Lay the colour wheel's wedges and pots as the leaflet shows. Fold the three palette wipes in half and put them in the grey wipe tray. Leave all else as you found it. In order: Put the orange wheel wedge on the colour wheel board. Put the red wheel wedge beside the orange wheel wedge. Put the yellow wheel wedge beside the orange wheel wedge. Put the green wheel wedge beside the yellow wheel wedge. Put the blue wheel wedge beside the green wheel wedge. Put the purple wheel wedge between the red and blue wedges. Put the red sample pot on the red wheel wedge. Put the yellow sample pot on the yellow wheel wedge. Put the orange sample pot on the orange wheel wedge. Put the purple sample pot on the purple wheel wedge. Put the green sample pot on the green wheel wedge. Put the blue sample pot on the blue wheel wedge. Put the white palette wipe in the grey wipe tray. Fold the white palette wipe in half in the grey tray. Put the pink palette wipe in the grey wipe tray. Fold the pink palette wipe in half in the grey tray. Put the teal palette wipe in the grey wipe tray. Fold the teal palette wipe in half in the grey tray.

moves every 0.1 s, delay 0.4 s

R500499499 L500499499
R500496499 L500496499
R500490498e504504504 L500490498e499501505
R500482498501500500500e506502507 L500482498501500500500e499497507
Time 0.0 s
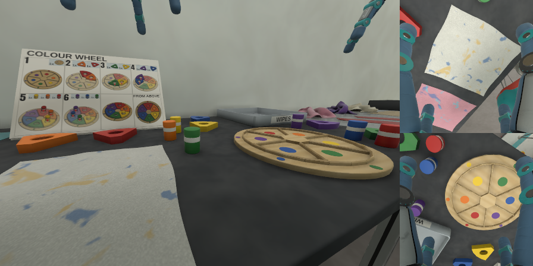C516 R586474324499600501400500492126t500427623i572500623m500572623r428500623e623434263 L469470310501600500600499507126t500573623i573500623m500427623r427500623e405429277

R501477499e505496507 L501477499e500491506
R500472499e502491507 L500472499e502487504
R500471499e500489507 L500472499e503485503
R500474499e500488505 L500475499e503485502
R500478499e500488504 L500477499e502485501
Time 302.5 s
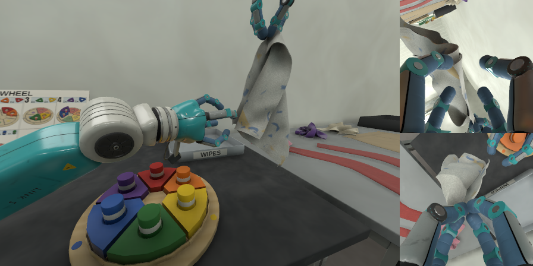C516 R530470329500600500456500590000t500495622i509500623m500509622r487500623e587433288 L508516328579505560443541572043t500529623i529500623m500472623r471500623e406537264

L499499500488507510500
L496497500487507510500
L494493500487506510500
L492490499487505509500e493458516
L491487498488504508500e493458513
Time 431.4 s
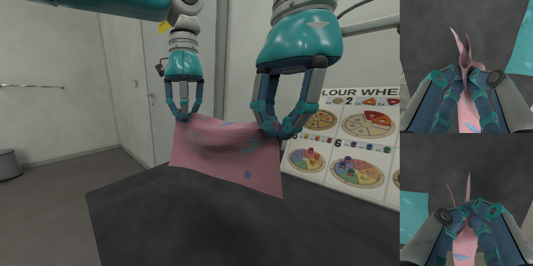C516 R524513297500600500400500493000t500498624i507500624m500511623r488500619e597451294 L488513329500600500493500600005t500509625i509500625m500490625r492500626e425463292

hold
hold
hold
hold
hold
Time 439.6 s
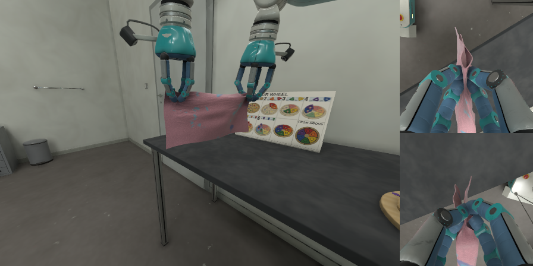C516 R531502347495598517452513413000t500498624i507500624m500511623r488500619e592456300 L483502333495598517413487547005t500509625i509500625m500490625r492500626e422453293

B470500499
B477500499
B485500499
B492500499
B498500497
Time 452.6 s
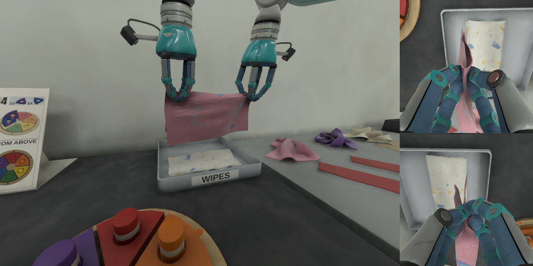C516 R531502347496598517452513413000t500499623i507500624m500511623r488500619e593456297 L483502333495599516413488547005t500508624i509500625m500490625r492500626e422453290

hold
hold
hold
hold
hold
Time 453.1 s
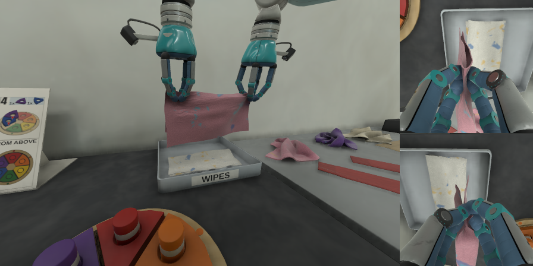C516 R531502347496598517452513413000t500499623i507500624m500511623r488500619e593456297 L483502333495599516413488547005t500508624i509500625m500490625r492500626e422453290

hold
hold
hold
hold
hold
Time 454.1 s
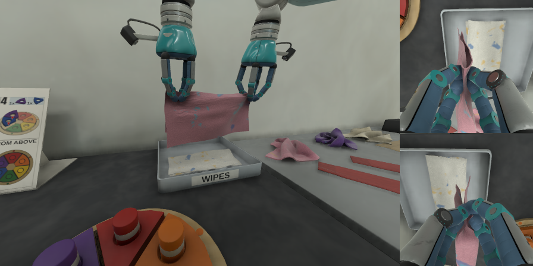C516 R531502347496598517452513413000t500499623i507500624m500511623r488500619e593456297 L483502333495599516413488547005t500508624i509500625m500490625r492500626e422453290

R498503508502500501500 L498502508502500501500
R496504511503500501500 L497503511503500501500
R495506515504500501500 L496504515504500501500
R494507518505500501500 L494505518505500501500
R494508520505500502500 L494506519505500501500
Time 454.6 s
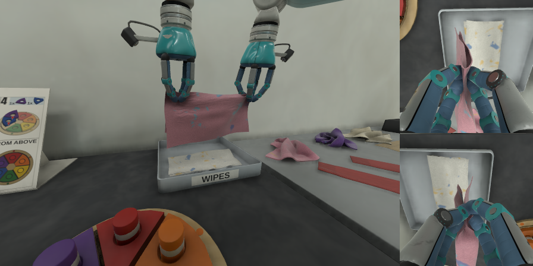C516 R531502348495598518452514413000t500499623i507500624m500511623r488500619e593456297 L483502334495598517413487547005t500508624i509500625m500490625r492500626e422453290

R493507520505500502500 L494506520505500501500
R493508520505500501500 L494506521505500501500
R493508520505500501500 L494506521506500501500
R494508521505500502500 L494507520506500501500
R494508521505500502500 L494507520506500501500
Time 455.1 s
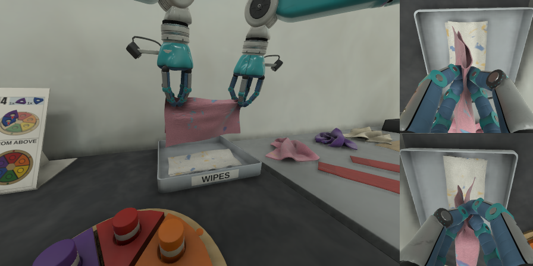C516 R528506358493596525452519415000t500499623i507500624m500511623r488500619e589460299 L480506344492597524413482546005t500508624i509500625m500490625r492500626e423455290

R494510520506500501500 L494507520505500501500
R494511519506500501500 L494509520506500502500
R494512519506500502500 L495510519506500502500
R494512519507500502500e490508503 L495511518507500502500
R495513518507500502500 L495512517507500502500
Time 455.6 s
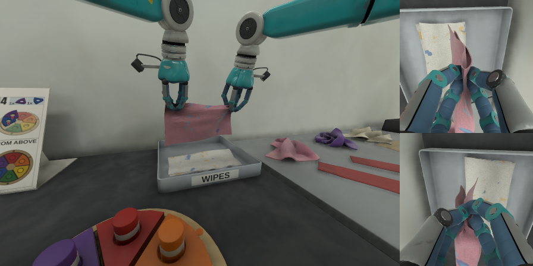C516 R524512370490594534451525416000t500499623i507500624m500511623r488500619e583464302 L476510356490594534414475544005t500508624i509500625m500490625r492500626e425458291

R494514518507500502500 L495513517507500502500
R495515518506500502500 L495512517507500501500
R495514518507500502500 L495512516507500501500
R495512516506500502500 L495511515506500502500
R496510514506500501500 L497509513505500502500
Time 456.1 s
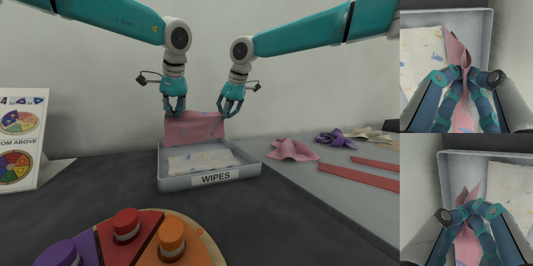C516 R521519381487589544450533420000t500499623i507500624m500511623r488500619e577470303 L473517366487589544415467541005t500508624i509500625m500490625r492500626e428463293

R496509512505500501500 L497507511505500501500
R497508510504500501500 L497507509504500501500
R497506508503500501500 L497506508503500501500
R498504506503500501500 L499504506503500501500
R499503504 L499502504
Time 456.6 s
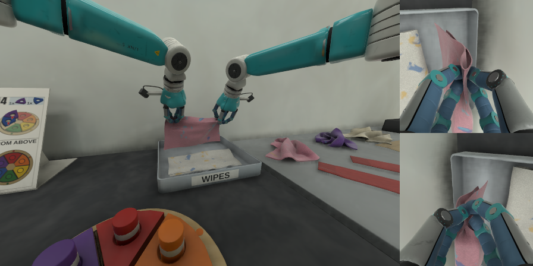C516 R518526390485583554449540424000t500499623i507500624m500511623r488500618e571476304 L471523375484583553416460537005t500508624i509500625m500490625r492500626e430468293

R500501502502500501500 L499501502502500500500
R499500501
R500499500 L500498500
hold
hold
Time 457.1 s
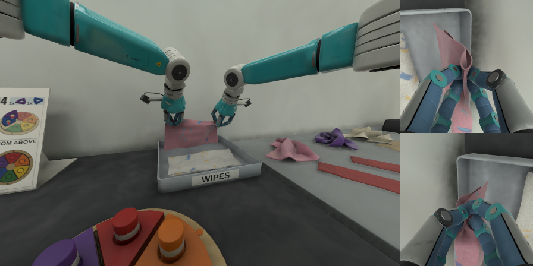C516 R516530394483580557448542426000t500499623i507500624m500511623r488500618e567480304 L470527379483580557416457535005t500508624i509500625m500490625r492500626e432472294

hold
hold
hold
R500497499
hold
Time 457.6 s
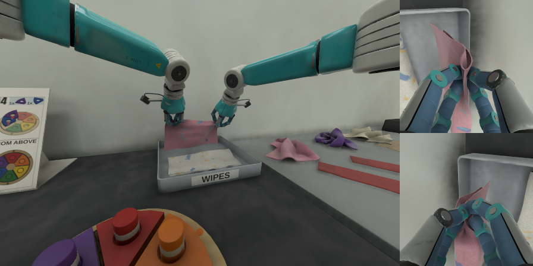C516 R516530395483580558448543426000t500499623i507500624m500511623r488500618e567481304 L469527379483580558416457534005t500508624i509500625m500490625r492500626e432472294

hold
hold
R500500499 L500500499
R500503498 L500502499
R501506498 L500504498
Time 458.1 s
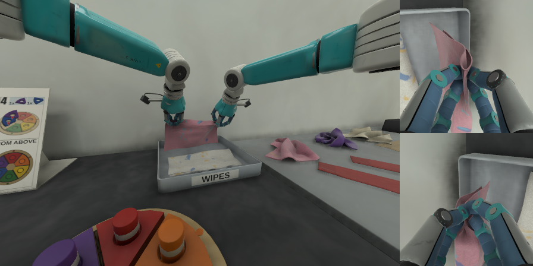C516 R516530395483580558448543426000t500499623i507500624m500511623r488500618e567481304 L470527379483580558416457534005t500508624i509500625m500490625r492500626e432472294

R501507498500500499500 L500505498499500500500
R501508497 L501505497
R501507496 L501505496
R502506495 L501505495
R502504493 L501505494
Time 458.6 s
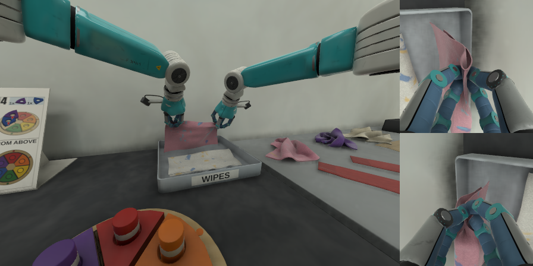C516 R517532395483580558448543426000t500499623i507500624m500511623r488500618e567481304 L470528379483580558416457534005t500508624i509500625m500490625r492500626e432472294

R502503493 L502504493
R502503493 L502504493
R501503493 L502504493
R502503493 L501504493
R502503494 L501503493
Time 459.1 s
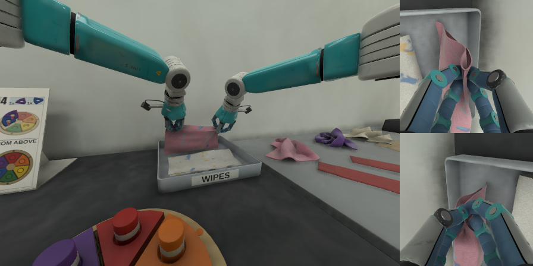C516 R517536392483580558448543426000t500499623i507500624m500511623r488500618e570483304 L470532377483580557416458535005t500508624i509500625m500490625r492500626e431474294

R502503494e505499500 L501503494500499500500
R501502495e503496500 L501502495
R501500496e503499500 L501501496
Re501500500
hold
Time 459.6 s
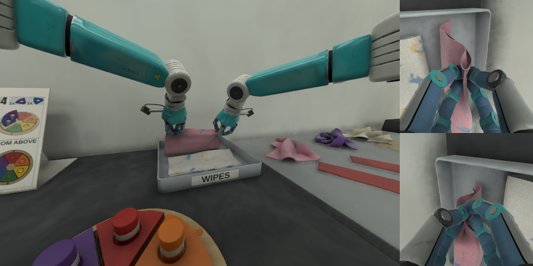C516 R518539389483580558448543426000t500499623i507500624m500511623r488500618e573484304 L471535374483580557416458535005t500508624i509500625m500490625r492500626e430474294

hold
hold
hold
hold
L500499500
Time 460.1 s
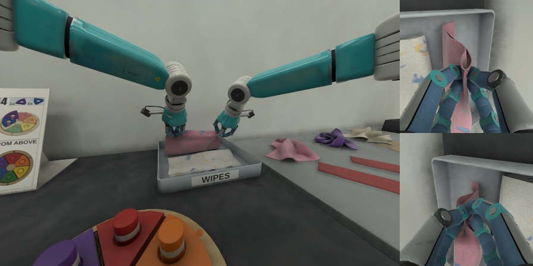C516 R518540388483580558448543426000t500499623i507500624m500511623r488500618e575483304 L471536373483580557416458534005t500508624i509500625m500490625r492500626e430475294

L500499502
R500499500 L499500504
L498501505
R500500499500500501500 L498501505501501500500
L499501506
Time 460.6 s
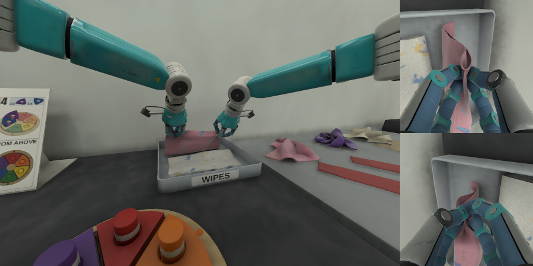C516 R518540388483580558449543426000t500499623i507500624m500511623r488500618e575483304 L471536373483580557416458534005t500508624i509500625m500490625r492500626e430475294

R501500498 L499502506
R501500498 L499503505
R501501498 L499504502
R500502498 L500506499
R500502498 L500506498
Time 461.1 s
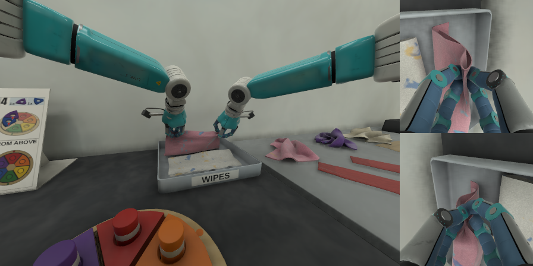C516 R518540388483580558448542426000t500499623i507500624m500511623r488500618e575484304 L471538376483580558416457534005t500508624i509500625m500490625r492500626e431477294

R500502497 L500505497
R500501497 L501503497
R501500498 L500502498
hold
hold
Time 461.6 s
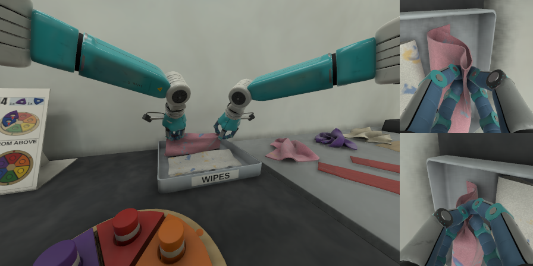C516 R519542388483580558448542426000t500499623i507500624m500511623r488500618e575484304 L470541377483580558416457534005t500508624i509500625m500490625r492500626e433479294

hold
L500495499
L500492500
L500489501
L499487502
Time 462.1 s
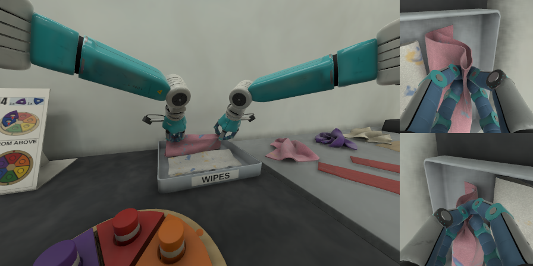C516 R519543387483580558448542426000t500499623i507500624m500511623r488500618e576485304 L470542377483580558416457534005t500508624i509500625m500490625r492500626e432480294

L499485503
L499485503
L499488502
L499491501
hold
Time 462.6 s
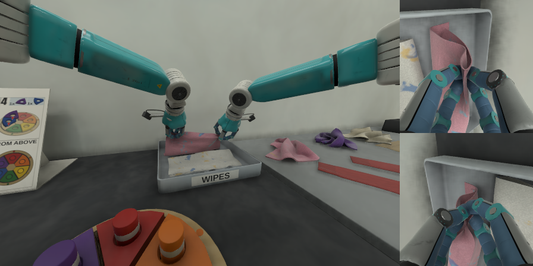C516 R519543387483580558448542426000t500499623i507500624m500511623r488500618e576485304 L470538378483580558416457534005t500508624i509500625m500490625r492500626e432478294

hold
hold
hold
hold
hold
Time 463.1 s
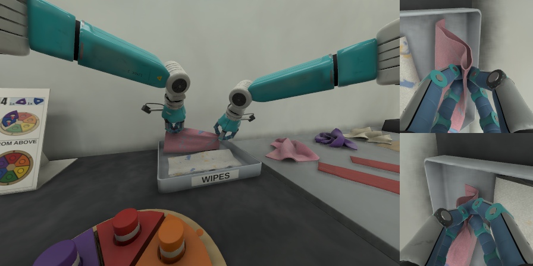C516 R519543387483580558448542426000t500499623i507500624m500511623r488500618e576485304 L470534379483580558416457534005t500508624i509500625m500490625r492500626e433476294

L500500499
R500499498 L500503499
L501506500
L501508499
R501499498 L502508496
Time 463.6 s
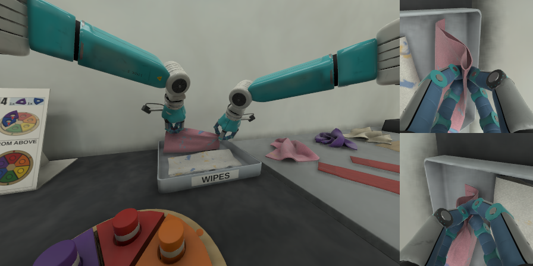C516 R519543387483580558448542426000t500499623i507500624m500511623r488500618e576485304 L470534379483580558416457534005t500508624i509500625m500490625r492500626e433476294

R501501496 L502507492499499500500
R501502496 L502506489
R501502496 L503505488500500500500
R501503495 L503504489
R501503494 L503504489
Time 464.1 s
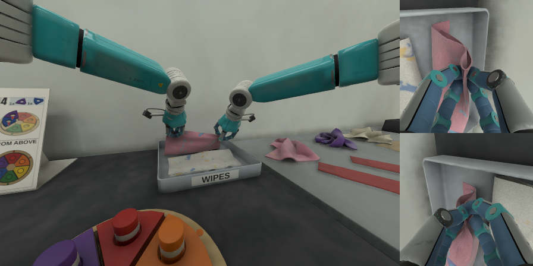C516 R519543387483580558448542426000t500499623i507500624m500511623r488500618e576485304 L470539378483580558416457534005t500508624i509500625m500490625r492500626e433478294

R502504494 L502505489
R502504494 L502506490
R502504493 L502507490
R501504493 L503507489
R502504494 L503506490
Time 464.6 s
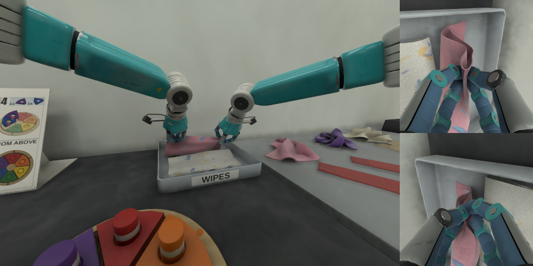C516 R520546384483580558448543426000t500499623i507500624m500511623r488500618e579486303 L472542372483580557416458534005t500508624i509500625m500490625r492500626e430478294

R501504494 L502507491
R502504494 L502508492
R501504494 L502509493
R501504494 L502509493501500501500
R502504494501500500500 L502509492
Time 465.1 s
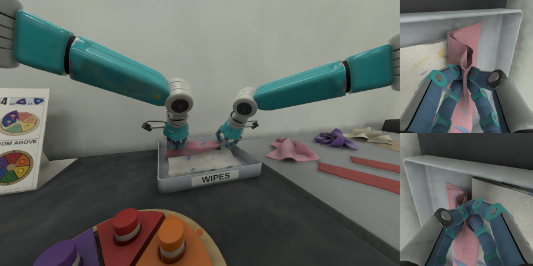C516 R521549382483580558448542426000t500499623i507500624m500511623r488500618e581486303 L473546368483580558416458534005t500508624i509500625m500490625r492500626e429479294

R502504494 L502508493
R501504494 L502508494
R501503496 L501506495501500500500e501501500
R501501497 L501504496
hold
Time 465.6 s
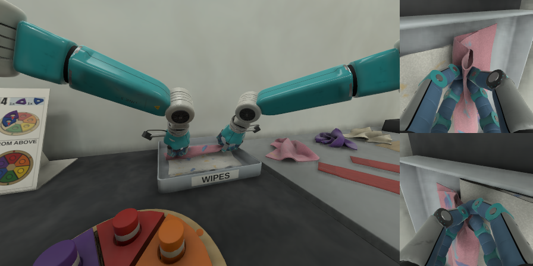C516 R521552379483579558448543426000t500499623i507500624m500511623r488500618e583488302 L474552364482579558416457534005t500508624i509500625m500490625r492500626e429482294

hold
R500499499
hold
hold
hold
R499497500 L499496501
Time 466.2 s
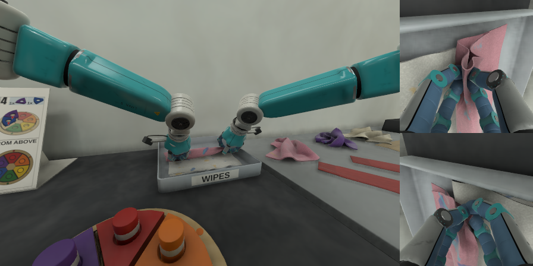C516 R522553377483579558448543426000t500499623i507500624m500511623r488500618e584488302 L475554363482579559416456534005t500508624i509500625m500490625r492500626e429482294

R499495502 L499494503
R499493504 L498491505
R499492505 L498488507
R498491506 L498486509
R498490506 L498486509
R497490506 L497486509499500500500
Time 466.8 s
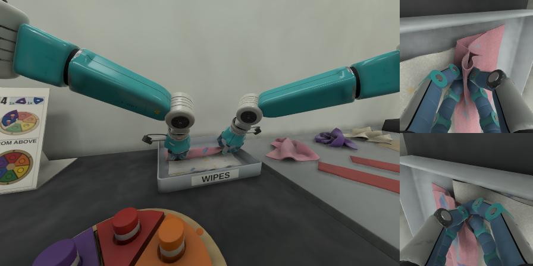C516 R521553378483579558448543426000t500499623i507500624m500511623r488500618e584488302 L475553363482579559417456534005t500508624i509500625m500490625r492500626e429482294

R497490506 L497486508
R498490506 L498486509
R499490507 L498486509
R498491507 L498486509500500499500
R498491507 L497486509
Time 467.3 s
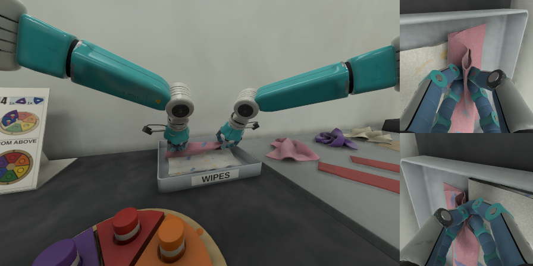C516 R521549381483579558448543426000t500499623i507500624m500511623r488500618e581487303 L473547368482579558416457534005t500508624i509500625m500490625r492500626e430480294

R497491506 L496487510
R498492506 L497489511
R499492506 L497492512501500500500
R499492504 L497494512502500501500
R499494503 L498497511502500501500
